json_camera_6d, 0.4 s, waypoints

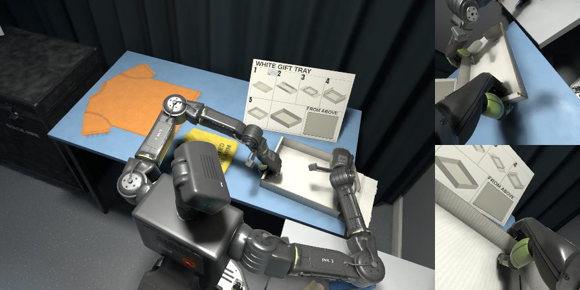R 475 67 1317, 14 25 96, 33 -92 19, 38, tips 15 20 124, 21 73 125, 4 73 125, -13 74 122, -28 75 109. L 192 123 1281, -14 59 80, -96 -28 4, 5, tips 13 -36 123, 20 -53 124, 4 -58 124, -12 -62 120, -27 -62 109. Base. Camera 1892, 1 -63 -78
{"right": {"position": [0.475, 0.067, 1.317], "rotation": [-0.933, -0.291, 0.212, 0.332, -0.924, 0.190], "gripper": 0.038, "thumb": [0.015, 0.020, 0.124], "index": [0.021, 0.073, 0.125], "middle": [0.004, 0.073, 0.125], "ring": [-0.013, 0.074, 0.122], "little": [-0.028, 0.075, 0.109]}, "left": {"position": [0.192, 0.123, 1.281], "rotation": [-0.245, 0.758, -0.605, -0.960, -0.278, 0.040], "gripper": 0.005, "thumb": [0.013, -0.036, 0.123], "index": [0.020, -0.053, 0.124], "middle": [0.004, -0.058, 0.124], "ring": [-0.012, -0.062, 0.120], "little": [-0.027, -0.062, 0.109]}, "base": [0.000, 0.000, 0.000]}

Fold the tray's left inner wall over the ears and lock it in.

{"right": {"position": [0.474, 0.047, 1.287], "rotation": [-0.934, -0.291, 0.209, 0.341, -0.898, 0.278], "gripper": 0.038, "thumb": [0.015, 0.020, 0.124], "index": [0.021, 0.073, 0.125], "middle": [0.004, 0.073, 0.125], "ring": [-0.013, 0.074, 0.122], "little": [-0.028, 0.075, 0.109]}, "left": {"position": [0.191, 0.125, 1.286], "rotation": [-0.240, 0.759, -0.606, -0.960, -0.277, 0.033], "gripper": 0.000, "thumb": [0.020, -0.063, 0.111], "index": [0.020, -0.038, 0.117], "middle": [0.004, -0.053, 0.122], "ring": [-0.012, -0.060, 0.119], "little": [-0.026, -0.058, 0.108]}, "base": [0.000, 0.000, 0.000]}
